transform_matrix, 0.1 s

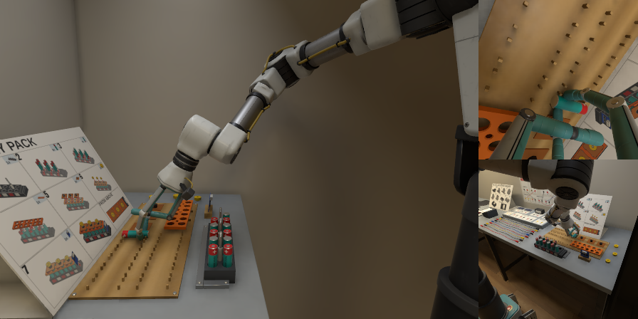R 585 -324 17, 46 1 -89, 89 1 46, 43, tips 0 53 154, 14 7 202, -13 7 202. Base. Camera 405 304 351, -8 -98 -21, -100 7 5
matrix: -0.008 0.890 0.456 0.585 1.000 0.007 0.005 -0.324 0.001 0.456 -0.890 0.017; gripper: 0.043; thumb: 0.000 0.053 0.154; index: 0.014 0.007 0.202; middle: -0.013 0.007 0.202
base: 0.000 0.000 0.000

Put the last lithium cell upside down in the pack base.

matrix: -0.017 0.892 0.452 0.585 1.000 0.018 0.002 -0.323 -0.006 0.452 -0.892 0.034; gripper: 0.028; index: 0.008 0.005 0.201; middle: -0.007 0.005 0.200
